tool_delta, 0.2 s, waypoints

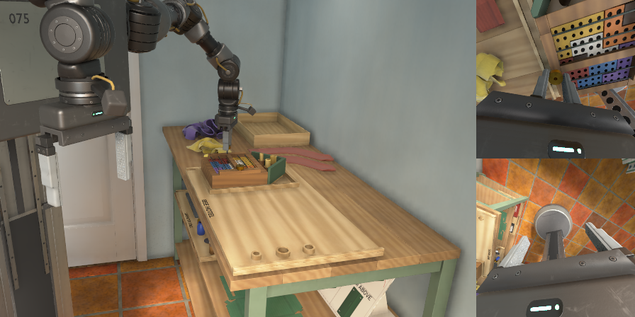R -203 246 581, 0 100 0, -56 0 -83, 110. L -25 477 1512, 0 100 0, -23 0 -97, 26. Base. Camera 593, 1 33 94, 100 -3 0

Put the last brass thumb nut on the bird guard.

R500500500 L501501504500500500474 B500500500
